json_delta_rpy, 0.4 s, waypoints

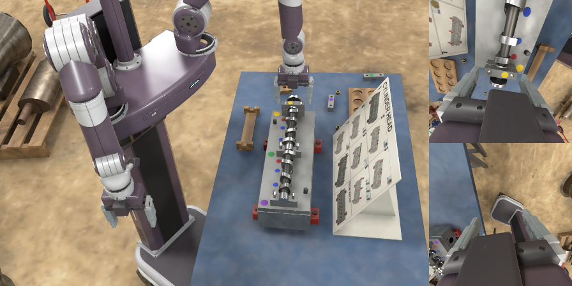R 283 -333 231, 1 0 -100, -79 -61 0, 94. L 317 343 187, 0 0 -100, -86 -51 0, 91. Base. Camera 1013 -668 1196, -53 48 -69, 75 65 -12

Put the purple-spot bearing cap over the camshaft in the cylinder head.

{"right": {"position": {"x": -0.3, "y": -0.4, "z": 0.0}}, "left": {"position": {"x": 3.0, "y": 55.1, "z": 15.2}, "rotation": {"roll": 0.1, "pitch": -0.1, "yaw": 16.3}}, "base": {"forward": 0.0, "left": -0.2, "turn_left": 0.0}}
